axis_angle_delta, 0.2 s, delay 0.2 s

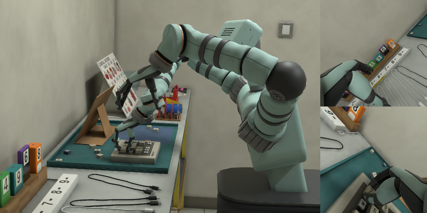R 549 -126 52, 1 0 -100, 100 0 1, 16, tips 14 26 104, 18 54 105, 4 54 105. L 439 350 316, 0 0 -100, -100 0 0, 81, tips 13 10 103, 18 -89 104, 3 -90 105. Base. Camera 278 1694 616, 8 -97 -22, -100 -9 3

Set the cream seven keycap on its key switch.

right position: 0.0 0.0 0.1; rotation: -0.23 -0.97 0.03 1.1; gripper: 2.2; thumb: 0.0 -0.3 0.0; index: 0.0 0.4 0.0; middle: 0.0 0.3 0.0
left position: 0.0 0.0 0.0
base: 0.0 0.0 0.0
